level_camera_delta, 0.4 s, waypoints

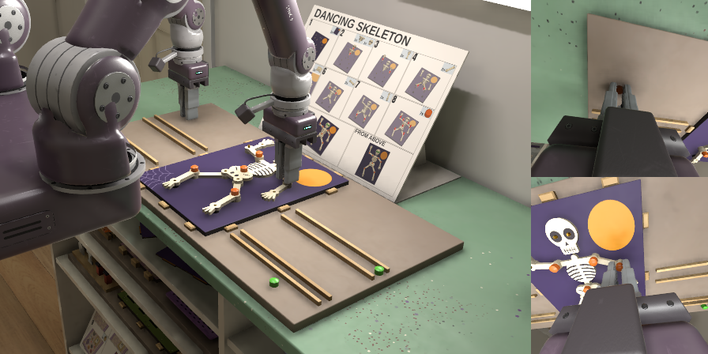R 52 558 1100, 0 100 0, 60 0 -80, 13. L -162 579 1441, 0 100 -1, 60 0 -80, 13. Base. Camera 610, 1 46 89, 100 -2 0

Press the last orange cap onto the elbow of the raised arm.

R500502500500500500515 L502502500499500500487 B500500500
